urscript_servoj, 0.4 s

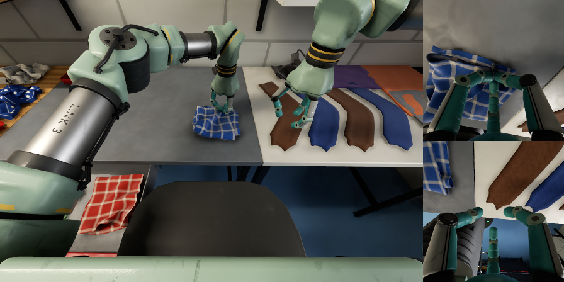R joints 123 46 -108 114 -100 105 -35, 428 -222 900, 0 0 -100, -42 -91 0, 43, tips 0 -30 146, 26 15 147, -26 15 147. L joints 102 -3 -108 56 -99 97 -12, 580 -48 793, 0 0 -100, 78 -62 0, 2, tips 0 10 143, 7 -3 142, -8 -4 142. Torso joints 173. Base. Head 0 52. Camera 100 -2 1202, 62 0 -79, 0 -100 0
servoj([2.1475, 0.7987, -1.8843, 1.9847, -1.7495, 1.8398, -0.6112]) # right
rq_move(178) # right
set_thumb([0.000, -0.030, 0.146]) # right
set_index([0.026, 0.015, 0.147]) # right
set_middle([-0.026, 0.015, 0.147]) # right
servoj([1.7781, -0.0584, -1.8924, 0.9766, -1.7258, 1.6933, -0.2099]) # left
rq_move(251) # left
set_thumb([0.000, 0.010, 0.143]) # left
set_index([0.007, -0.003, 0.142]) # left
set_middle([-0.008, -0.004, 0.142]) # left
set_torso([0.173])
set_base([0.000, 0.000, 0.0000])
set_head([0.0016, 0.8999])

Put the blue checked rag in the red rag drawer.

servoj([2.1356, 0.7683, -1.8750, 1.9665, -1.7445, 1.8322, -0.6037]) # right
set_middle([-0.025, 0.015, 0.147]) # right
servoj([1.8355, -0.0413, -1.8914, 1.0009, -1.7104, 1.7435, -0.2053]) # left
rq_move(226) # left
set_thumb([0.000, -0.009, 0.130]) # left
set_index([-0.017, 0.010, 0.122]) # left
set_middle([0.018, 0.010, 0.122]) # left
